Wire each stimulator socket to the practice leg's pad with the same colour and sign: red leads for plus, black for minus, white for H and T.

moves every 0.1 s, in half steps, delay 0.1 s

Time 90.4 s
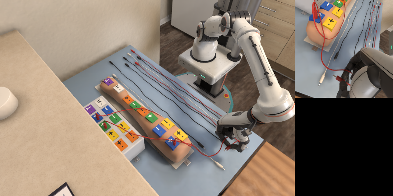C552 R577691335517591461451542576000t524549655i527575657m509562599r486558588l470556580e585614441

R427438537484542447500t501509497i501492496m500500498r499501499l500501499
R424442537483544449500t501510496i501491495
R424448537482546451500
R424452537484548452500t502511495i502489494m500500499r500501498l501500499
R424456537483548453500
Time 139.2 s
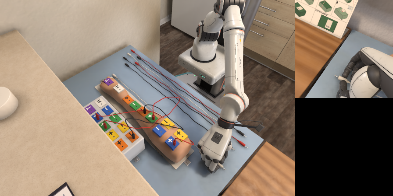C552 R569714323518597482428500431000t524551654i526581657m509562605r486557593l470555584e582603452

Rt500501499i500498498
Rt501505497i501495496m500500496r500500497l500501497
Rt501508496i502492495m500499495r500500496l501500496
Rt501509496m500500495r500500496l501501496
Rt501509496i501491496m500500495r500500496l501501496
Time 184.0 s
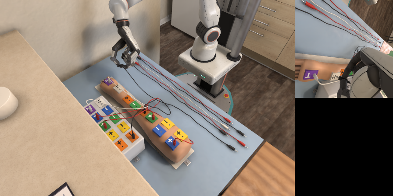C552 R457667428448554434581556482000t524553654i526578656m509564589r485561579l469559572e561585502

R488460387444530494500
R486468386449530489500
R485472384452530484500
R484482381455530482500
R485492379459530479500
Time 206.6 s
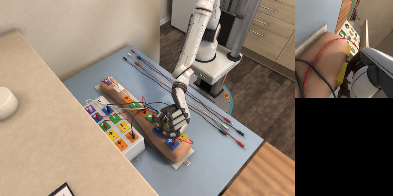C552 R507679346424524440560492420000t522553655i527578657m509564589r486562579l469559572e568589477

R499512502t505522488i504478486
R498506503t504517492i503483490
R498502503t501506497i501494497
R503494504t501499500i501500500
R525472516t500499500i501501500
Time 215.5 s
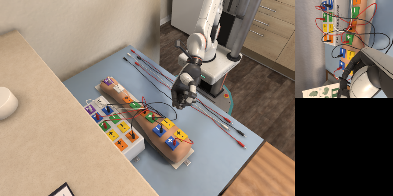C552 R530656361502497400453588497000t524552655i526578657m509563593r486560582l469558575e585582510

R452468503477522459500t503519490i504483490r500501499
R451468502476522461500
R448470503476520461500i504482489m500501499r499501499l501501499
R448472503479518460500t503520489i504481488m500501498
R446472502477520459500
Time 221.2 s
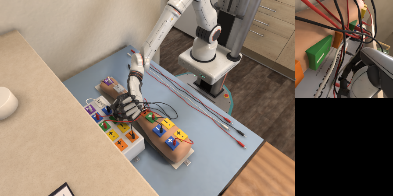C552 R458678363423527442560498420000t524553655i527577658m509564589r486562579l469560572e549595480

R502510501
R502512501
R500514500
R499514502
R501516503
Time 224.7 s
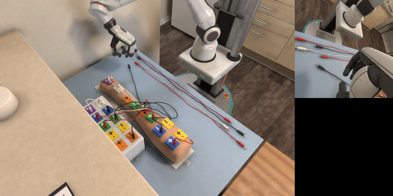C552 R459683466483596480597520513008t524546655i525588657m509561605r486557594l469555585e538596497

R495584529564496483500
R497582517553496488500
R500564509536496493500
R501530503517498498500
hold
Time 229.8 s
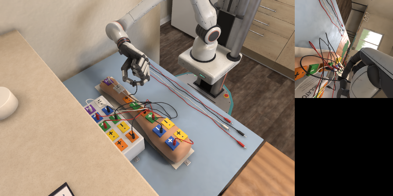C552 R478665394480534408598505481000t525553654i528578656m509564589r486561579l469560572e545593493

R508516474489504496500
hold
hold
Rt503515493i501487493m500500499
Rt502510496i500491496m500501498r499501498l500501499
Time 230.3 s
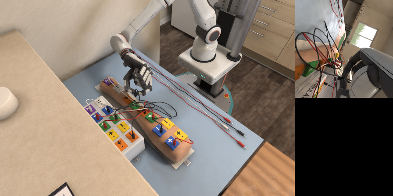C552 R480668386477526406597500477000t525553654i528578656m509564589r486561579l469560572e543595490

R496520500495500497500t502508497i500493497
R487558495485500489500t502508496m500500499r500501499
R485576494485500487500t502510495i501492496m500499501l501499500
R492564498r500500501l501499501
R500538500t502511495i501490495
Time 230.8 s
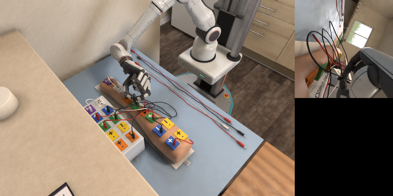C552 R478678385479521404597492477000t526553654i527578657m509564587r486562578l468560571e534601487

R503524502t502513494i502488494
R509512505t502509496i502492496r500500499
R521504512i501493496
R530498517t502508496
R534496517500500500500r499500500
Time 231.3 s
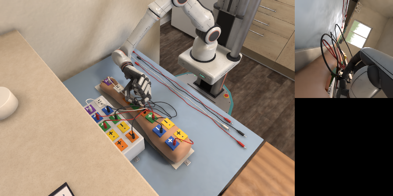C552 R480685386479520404597491477000t526553654i527578657m509564588r486561579l469560572e532603486

Rt500509497i502491496
R497498498t500510496i502490495
R480500491t500509496i502491495
R476500489
R482498492
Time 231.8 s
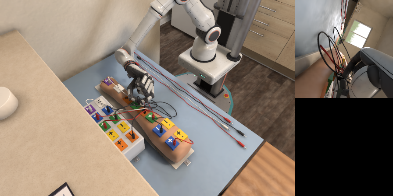C552 R482685387479520404597491477000t525553655i526578657m509564588r485561579l469560572e533602487

hold
hold
hold
hold
hold
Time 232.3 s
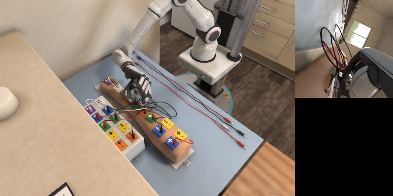C552 R479684386479520404597491477000t525553654i526578657m509564588r485561579l469560572e532603486

hold
R502502501
R502506501
R502506501
Rt501510496i502490495
Rt501512495i502488494
Rt502513493i502486492
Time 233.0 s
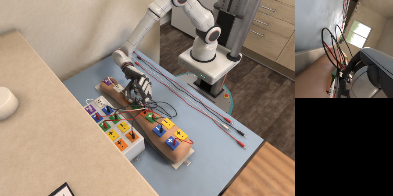C552 R479685386479520404597491477000t524553654i527578657m509564588r485561579l469560572e531603486

R500502500t503516492i503483491
R500494500t503518491i504482490m500500501
R502488501i504482489
Rt502517491i503483490
Rt502513494i503487493m500500499r500501499
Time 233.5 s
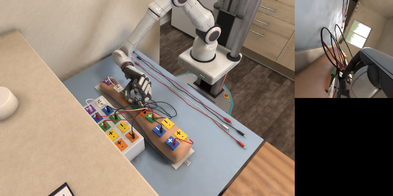C552 R479684385479520404597491477000t524553655i526578657m509564589r485561579l469560572e532603486

Rt501509496i500490495l500500499
hold
Rl501500500
Rt502510495m500500501
hold
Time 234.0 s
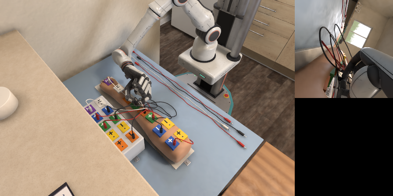C552 R479684386479520404597491477000t524553655i526578658m509564588r485562578l468560571e532603486

R502498501508500502500
R501498503516500504500
R501498503511500504500t502511495i502489494
R501502503t502510495i502490494
R502506501
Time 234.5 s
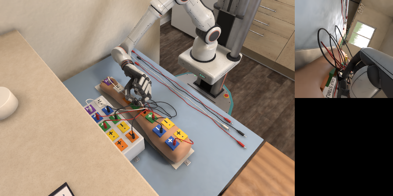C552 R479684386479526406597495477000t524553655i526578658m509564589r485562579l469560572e534601487

R502506501
Rt502511495i502489494r500500501
Rt502513494i502487493
Rt502515493i502486492
Rt503517491i503484490
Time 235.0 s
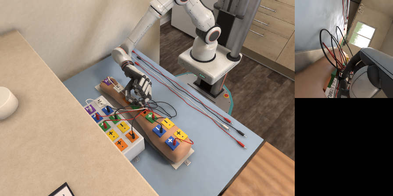C552 R479686386479526406597495477000t524553655i527578657m509564589r486562579l469560572e534601486

R502498501500500500500t503513494i503487493m500501499r500500499
Rt502510495i502490494
Ri502490495
R499502502t502511495
R499504502t502510495m500499501
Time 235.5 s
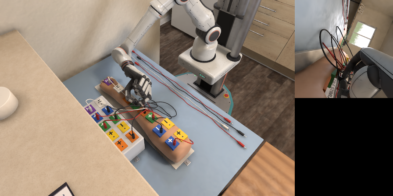C552 R479686386479527406597495476000t524553655i526578657m509565588r486561579l469560572e534601486

R502504501t502511495
Rt502513494i502488493
Rt503515493i503486492
Rt503517492i503484491
Rt503519490i503482489
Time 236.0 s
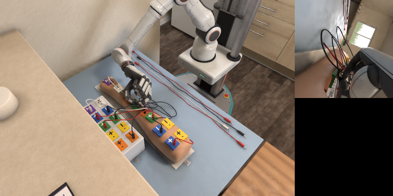C552 R479686386479526406597495476000t523553655i526578657m509564589r486561579l469560572e533602486

Rt504521489i504480488
hold
Rt503520489
Rt503517491i503483490
Rt503513493i503487492m500501499
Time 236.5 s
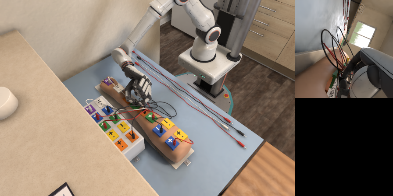C552 R479687386479527406597495476000t523554655i526578658m509564589r486561579l469560572e533602486

Rt502512494i501487493
R498504503t502515492i499484490
R499506502t503518490i502481488m500499500
R499510502t503520489i500478486
R498512503t503522487i497477484
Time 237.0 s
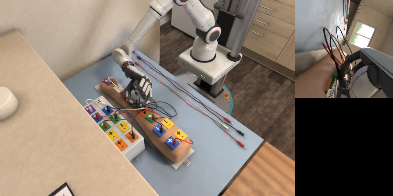C552 R480687385479526406597495476000t524555655i534579659m509565588r486561579l469560572e533602486

R499508502t506524486i504475484
R500512500
R500514500
R499516502
R499516502
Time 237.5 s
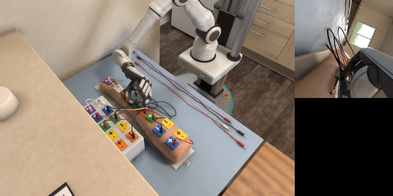C552 R479689386479526406597495476000t521555655i527579658m509564588r486561579l469560572e532603486

R497514501
hold
hold
R498506499
R498502499t507522487i504476485m500500501
R498498499t506515491i503483489m500499504r500499502l501499502
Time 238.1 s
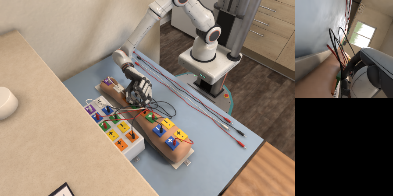C552 R479689386479526406597495476000t520555655i527579658m509564588r486561579l469560572e532603486

R500492504t504502497i500497495m500497510r500497508l502497508
R501470531t504492501i499508499m500500511r500495510l501498508
R503446564503498504500t503491501i499509499m500500511r500498510l501498509
R502442595515490511500t501492501i499508501r500499506l500499506
R500456610530480519500i500503500m499499504
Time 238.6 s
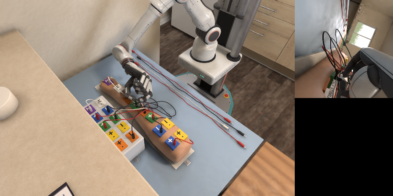C552 R479684393478527406597496477004t525549655i525585656m509562601r486557589l470557581e536599490

R493470618544476527500t500500499m499500502r500500502
R491482619552474529500i500499500
R489490618558476528500
R490496616561478525500
R491502610563480522500
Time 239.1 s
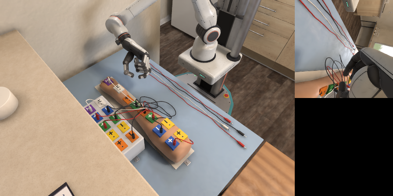C552 R478679424487557419597524501008t525546654i525588657m508562605r486557593l470556585e547590499

R488508606564482520500
R489514604566482517500
R489520602567482515500
R490530600569482512500
R489538593567482508500
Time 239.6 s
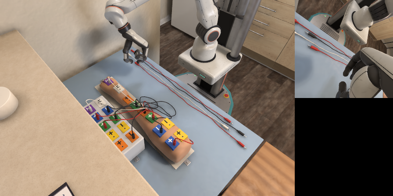C552 R475684455484590460588531535008t525546654i525588657m508562605r486557594l470556585e553588498

R491548582569480504500
R492556567565480502500
R495564545555480501500
R497562526540484498500
R499540513523490499500
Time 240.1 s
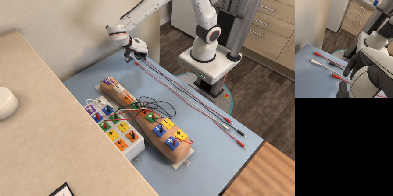C552 R473698478483598510578507562008t525546654i525588657m508562605r486557594l470556585e545593490

R502514505509496500500
hold
hold
hold
hold
R510518515500494500500
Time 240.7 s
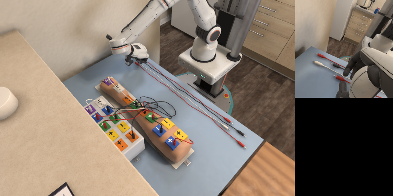C552 R473703480483597520575500566008t525546654i525588657m508562605r486557594l470556585e542596486

R517536528500490500500
R516538525499492502500
R509528512
R499518497
R490514490
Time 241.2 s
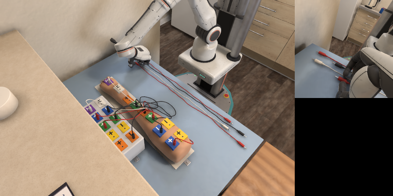C552 R475711484482597518572500570008t525546654i525588657m508562605r486557594l470556585e543595487

R486508485
R487504486
R494502494
R504504505
R506504506
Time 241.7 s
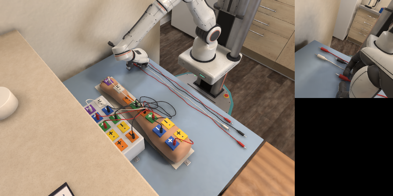C552 R472713481482597519572500570008t525546654i525588657m508562605r486557594l470556585e540598485

R503504504
R502504501
hold
Rt500502500i500498500
Rt500504501i500496501
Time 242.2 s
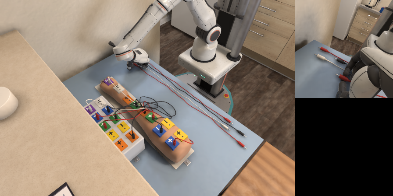C552 R473714482482597518572500570007t525546654i525588656m508562605r486557594l470556585e540597485

hold
Rt499503501i500496501
Rt499503500i500495500
Ri500495500
Rt500503500i501495500
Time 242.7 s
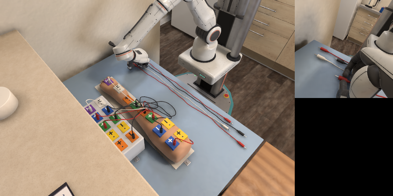C552 R473714481482597518572500570000t525551654i526582657m508562605r486557594l470556585e540597485

Rt500500499i500499499
Rt501503498i501495497m500500497r500500497l501500498
Rt501507496i501492495m500500495r500500496l501500496
Rt501508497i502491496r500500496
Rt500509497m500500495r500500496l501501496
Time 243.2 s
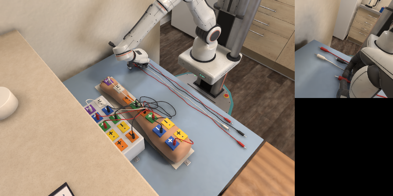C552 R473714481482597518572500570000t525552653i526579655m509562601r486557590l470556582e540597485

Rm500500496r500500496l501501496
Ri501492496m500500496r500501496
Rt501509497m500500496r500501496l500501497
R501496498t501511496i501489495m501500496r500501496l500501497
R506468481498498499500t502516492i502484491m501500496r499501496l500501497
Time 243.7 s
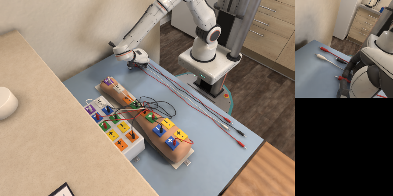C552 R473714481482597518572500570000t525553654i527579656m509562594r486558584l470558576e540597485

R509440459497494498500t502515493i503485492m500501496l500501497
R509436455484476496500t502513494i503487493r499502498
R503448463470458492500t502515493i503485492m500502498r500502498l500501498
R501454466464448491500t502517491i501484491
R497456464464444494500t502518490i502483490r500502499
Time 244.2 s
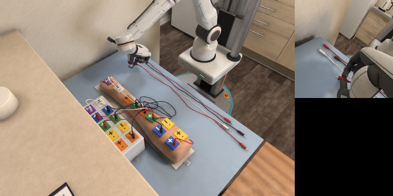C552 R474701471484599499555509583000t524553654i527578656m509564589r486560580l469559572e549592488

R497458461468440496500t503519490
R498458460470440499500
R495460456472438500500
R495462456476440502500
R493464455478438506500
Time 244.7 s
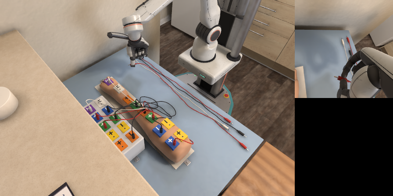C552 R474690457498594466503534594000t525553654i529578656m509564589r486561579l469560572e563585496

R493464452480438507500
R492464449483436509500
R490466448484436512500
R491468447487436515500
R491468447490438517500
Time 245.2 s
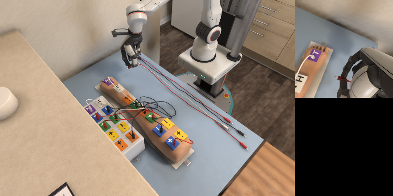C552 R472681443515588456447545572000t525553654i529578656m509564589r486561579l469560572e570583500

R491470447491438520500
R490470444493438521500
R491470442495440525500
R489472441497440526500
R492472441498440529500
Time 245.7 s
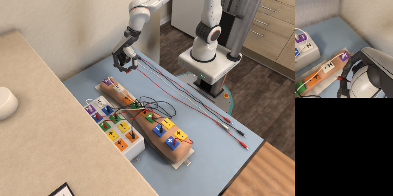C552 R470673427523590464409533526000t525553654i529578656m509564589r486561579l469560572e572583501

R491474438499440530500t504519490
R493474439500444532500
R491476438501444535500
R492476436504446537500
R493476434506448538500
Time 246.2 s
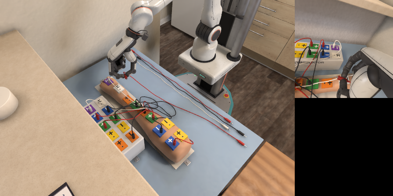C552 R467667411512597477404505473000t525553654i529578656m509564589r486561579l469560572e572583500

R495478431507448541500
R494480433506450542500
R494482433508452543500
R496484434509454544500
R497486436509460544500
